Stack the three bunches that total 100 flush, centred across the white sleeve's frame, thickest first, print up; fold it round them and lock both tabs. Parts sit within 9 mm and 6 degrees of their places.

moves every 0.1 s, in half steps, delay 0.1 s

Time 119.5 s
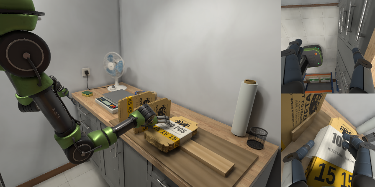C521 R529635480568547556572442461073t500455645i512545647m488545646e435607388 L341653582501600503586498551126t500575645i512426647m488426647e335604485

R498498498t500501500
R502494496
R504492494t500499500
Rt500498500
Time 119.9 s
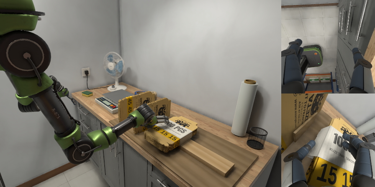C521 R528635480568547556572442462071t500457645i512545647m488545646e435607389 L341653582501600503586498551126t500575645i512426647m488426647e335604485

hold
Rt500499500
Rt500499500
hold
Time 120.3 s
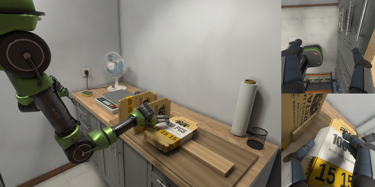C521 R528635480568547556572442462074t500454645i512545647m488545646e435607389 L341653582501600503586498551126t500575645i512426647m488426647e335604485

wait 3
R500500496t500499500
hold
hold
R498504498
R496506500
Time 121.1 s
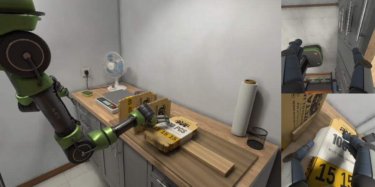C521 R528635480568547556572442462075t500453645i512545647m488545646e435607389 L341653582501600503586498551126t500575645i512426647m488426647e335604485

R496510500
R496508500
R498506498
R500502498
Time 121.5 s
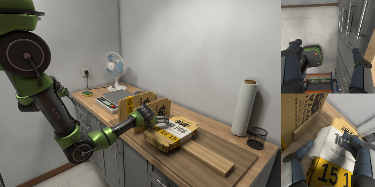C521 R528636481568547556572442462075t500453645i512545647m488545646e435607389 L341653582501600503586498551126t500575645i512426647m488426647e335604485

R502498496
R505492492
R507490489
R507490489t500501500
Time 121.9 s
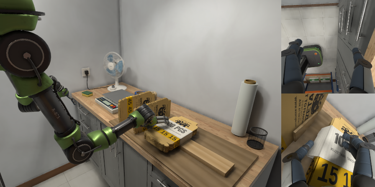C521 R528636480568547556572442462076t500452645i512545647m488545646e435607388 L341653582501600503586498551126t500575645i512426647m488426647e335604485

R507492489
R507494487
R507496487t500502500
R507498487t500503500
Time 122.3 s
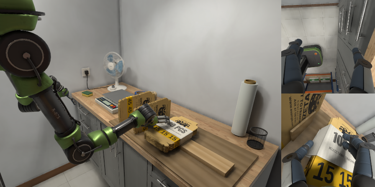C521 R529635479568547556572442462076t500452645i512545647m488545646e435607388 L341653582501600503586498551126t500575645i512426647m488426647e335604485

R505500490
hold
Rt500504500
hold
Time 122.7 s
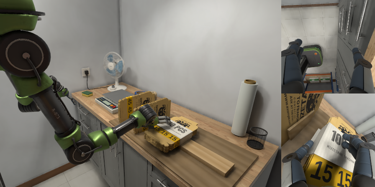C521 R530635478568547556572442462076t500452645i512545647m488545646e436607388 L341653582501600503586498551126t500575645i512426647m488426647e335604485

Rt500504500
Rt500504500
hold
R502498496
hold
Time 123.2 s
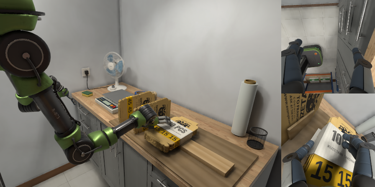C521 R530635478568547556572442462074t500453645i512545647m488545646e436607388 L341653582501600503586498551126t500575645i512426647m488426647e335604485

R502500494
R502504494
hold
R502506496
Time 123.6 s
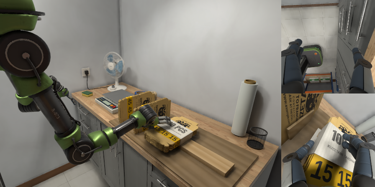C521 R530635478568547556572442462074t500454645i512545647m488545646e436607388 L341653582501600503586498551126t500575645i512426647m488426647e335604485

Rt500503501
R502504496500500500500t500502501
hold
hold
R502502496500500500500
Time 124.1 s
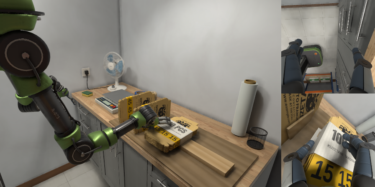C521 R530636477568547556572442462074t500454646i512545647m488545646e436607388 L340653582501600503586498551126t500575645i512426647m488426647e335604485

Rt500501500
hold
R502502498498500502500
R504502498496502506500t500501499
R504504498495502512500
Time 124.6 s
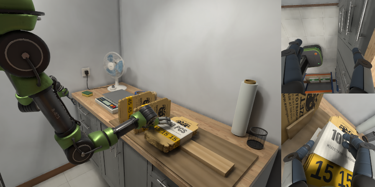C521 R530636477568548556572443462074t500454646i512545647m488545646e436607388 L341653582501600503586498551126t500575645i512426647m488426647e335604485

R506506498493504517500
R504508498495504516500
R502510498
R500512496501502508500
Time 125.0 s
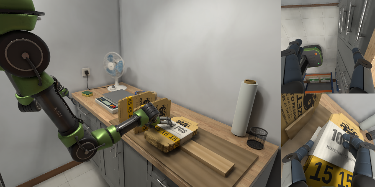C521 R531637478565555553576448461076t500453645i512545647m488547646e439605390 L341653582501600503586498551126t500575645i512426647m488426647e335604485

R500514496502502506500m500498501
R500514496m500497501
R502514494502502504500m500496501
Rt500503501m500494501
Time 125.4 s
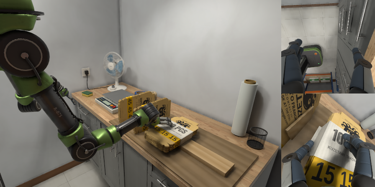C521 R531637478565555553576449460077t500453645i512545647m488549646e439605390 L340653582501600503586497551126t500575645i512426647m488426647e335604485

R502512496
Rm500493501
Rm500492501
Rm500491501
Rm500490501
Rt500503500i500498500m500495501
R502510496500500502500t500506499i500496499m500494500
R502508496500498500500m500495500
R502504496500496498500i500497500
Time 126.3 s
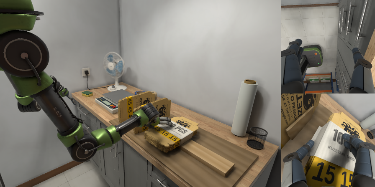C521 R531637478565555553576449460075t500454646i512544647m488550646e439605390 L340653582501600503586497551126t500575645i512426647m488426647e335604485

R500500494501496492500
R500496494503496488500t500504500
R498496494503496486500t500502500i500501500m500497500
R500494494503496488500t500501500i500502500m500500501
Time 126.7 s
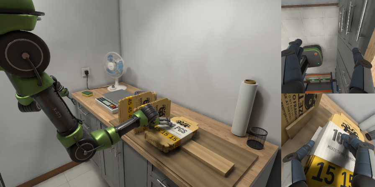C521 R530637478566552555574446461072t500455645i512541647m488548646e437606389 L341653582501600503586498551126t500575645i512426647m488426647e335604485

Ri500503500
R502496494502498496500t500499500i500504500m500499500
hold
Rt500500501
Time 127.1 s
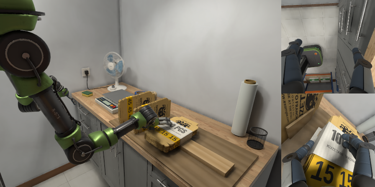C521 R530637478568547556572442462075t500453645i512543647m488547647e436607388 L341653582501600503586498551126t500575645i512426647m488426647e335604485

R500498496
hold
Rt500502500
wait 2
R502500498498500502500t500503500
R502500498496502506500
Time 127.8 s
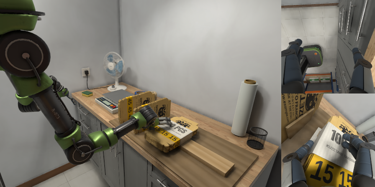C521 R531636477568547557572442462076t500452646i512545647m488546646e436607388 L341653582501600503586498551126t500575645i512426647m488426647e335604485

R504502498495502512500
R504504498495504516500
R502506500497504516500
R500508500499504512500
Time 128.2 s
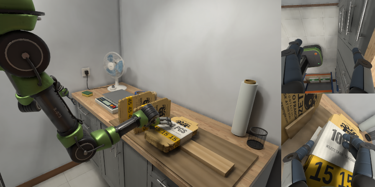C521 R531637478565553554575446462075t500453646i512545647m488546646e438606389 L341653582501600503586498551126t500575645i512426647m488426647e335604485

R498510500501504508500
R496512500502504506500m500497501
R496514500t500502500m500496501
Rt500500499m500494501
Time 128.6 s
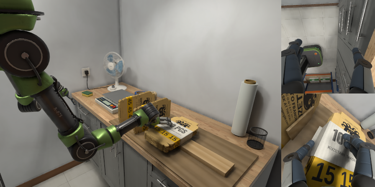C521 R530637478565555553576449460076t500455646i512545647m488550646e439605390 L340653582501600503586497551126t500575645i512426647m488426647e335604485

Rt500499500m500492501
Rt500498500m500491501
Rt500497500m500490501
Rm500489501
Rm500488500
Rt500497500m500487500
Rt500497500m500486500
R498510498500498504500t500497500m500485500
R498506500498496502500t500497500m500485500
R496502502496494500500m500484500
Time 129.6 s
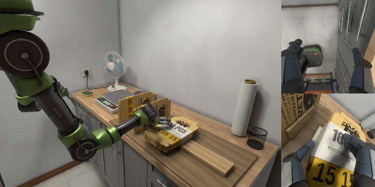C521 R530637478565555553576449459076t500454645i512545647m488550646e439605390 L341652582501600503586498551126t500575645i512426647m488426647e335604485

R494496504494494498500t500497500m500484500
R491492507494494498500m500484500
R486484505
R482472499500500502500t500501500
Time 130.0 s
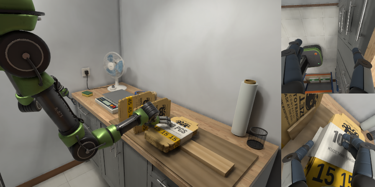C521 R530637479564555553576447463075t500452645i512545647m488543647e439605391 L341652582501600503586498551126t500575645i512426647m488426647e335604485

R479458490504502506500m500494500
R476444478507506509500t500502500m500506500
R469436464509508511500m500511500
R462432451509510513500m500511500
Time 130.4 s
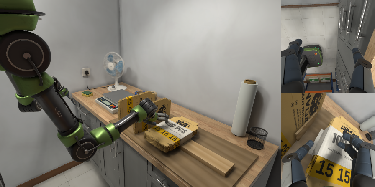C521 R527631478563557553577449462070t500453645i512545647m488534647e438606390 L341653582501600503586498551126t500575645i512426647m488426647e335604485

R455432441509512513500
R451434436509512513500
R449436434509512513500
R451440434509512513500m500501500
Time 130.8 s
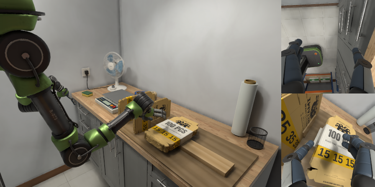C521 R520619469562559552578457454074t500453645i512545647m488544647e432608385 L341652582501600503586498551126t500575645i512426647m488426647e335604485

R457448443507510513500
R466462457505506510500
R480476472502504506500
R489488485
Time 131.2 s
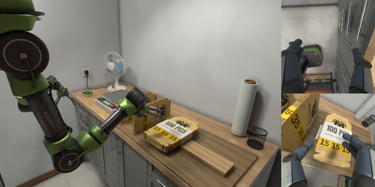C521 R512610460561561551578465448075t500453645i512545647m488545647e427609380 L341652582501600503586498551126t500575645i512426647m488426647e335604485

hold
hold
hold
R512502495504504504500
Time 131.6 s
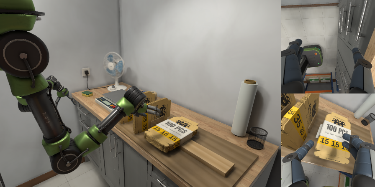C521 R511609458561562550578466447075t500453645i512545647m488545647e426609380 L341653582501600503586498551126t500575645i512426647m488426647e335604485

R525504492506508505500
R549510488513514511500
R571514484517520517500
R589518481524524520500
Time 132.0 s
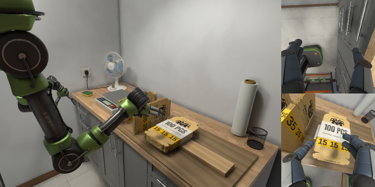C521 R516610457561562550576472442075t500453645i512545647m488545647e428609380 L341652582501600503586498551126t500575645i512426647m488426647e335604485

R599518480526526522500
R601518478526528524500
R601518478526528524500
R599524480526528524500
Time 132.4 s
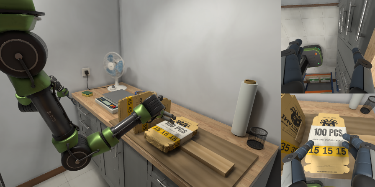C521 R532613455560563550569492428075t500453645i512545647m488545647e436607382 L341652582501600503586498551126t500575645i512426647m488426647e335604485

R593530484524528522500
R586542491522524518500
R576552498517522517500
R565564507515518513500
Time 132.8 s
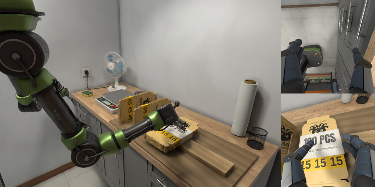C521 R548619453559564550557511419075t500453645i512545647m488545647e445605383 L341652582501600503586498551126t500575645i512426647m488426647e335604485

R553568512513514511500
R531558516
R511540517504506504500
R495522518
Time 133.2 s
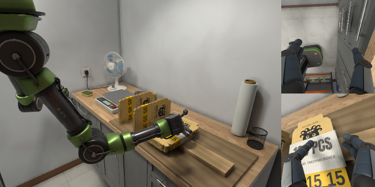C521 R557630455559564550550520416075t500453645i512545647m488545647e451602385 L341652582501600503586498551126t500575645i512426647m488426647e335604485

R487508517
R487502513
R489500509
R490500505
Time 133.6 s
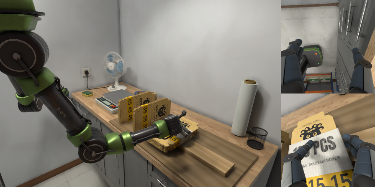C521 R556632458559564549549520415077t500453645i512545647m488549647e450602385 L341652581501600503586498551126t500575645i512426647m488426647e335604485

Rm500495500
Rm500493500
Rm500491500
Rm500490500
R496500500m500489500
R498498498m500488500
R500498494m500487500
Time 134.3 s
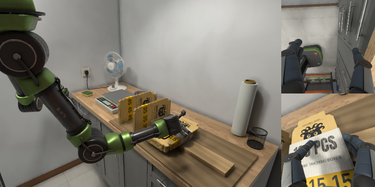C521 R555632458559564549549520415078t500453645i512545647m488551646e450603386 L341652581501600503586498551126t500575645i512426647m488426647e335604485

R503492486500500500500m500486500
R504484478500498498500
R494464470496494496500m500488499
R473442468491490491500
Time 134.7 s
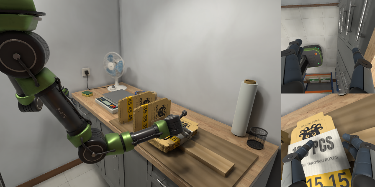C521 R556631456559564549550519415074t500453645i512545647m488543647e450602385 L341652582501600503586498551126t500575645i512426647m488426647e335604485

R450430472485484487500m500495499
R428432484481480484500m500506501
R413444495478476480500m500509501
R400456508476474478500
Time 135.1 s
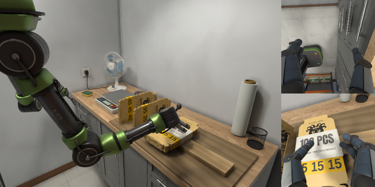C521 R547620452559564549559508419072t500453645i512545647m488539646e446604383 L341652581501600503586498551126t500575645i512426647m488426647e335604485

R395466514474472476500
R389470519474470476500
R389470519474470476500
R389472519474470476500
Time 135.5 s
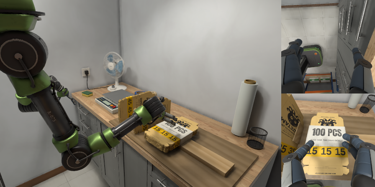C521 R529614455560563550571487431075t500453645i512545647m488545647e436607382 L341653582501600503586498551126t500575645i512426647m488426647e335604485

R399474516476474478500
R417478513480478482500
R445484508487484489500
R470492504
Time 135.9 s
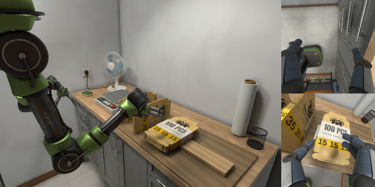C521 R513610458561561550577469444075t500453645i512545647m488545647e428609380 L341653582501600503586498551126t500575645i512426647m488426647e335604485

R490496501498496498500
hold
hold
hold
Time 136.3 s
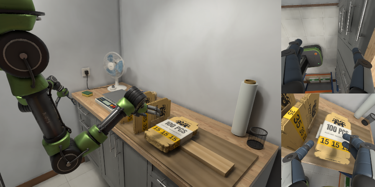C521 R511609459561562551578467447075t500453645i512545647m488545647e426609380 L341653582501600503586498551126t500575645i512426647m488426647e335604485

hold
hold
hold
hold
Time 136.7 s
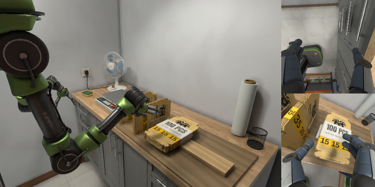C521 R511609459560561551578467447075t500453645i512545647m488545647e427609380 L341652582501600503586498551126t500575645i512426647m488426647e335604485

hold
hold
hold
hold
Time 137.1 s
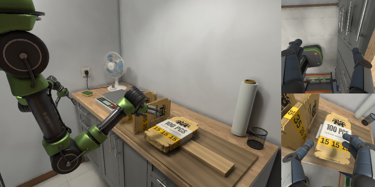C521 R511609459560561551578467447075t500453645i512545647m488545647e427609380 L341653582501600503586498551126t500575645i512426647m488426647e335604485

done
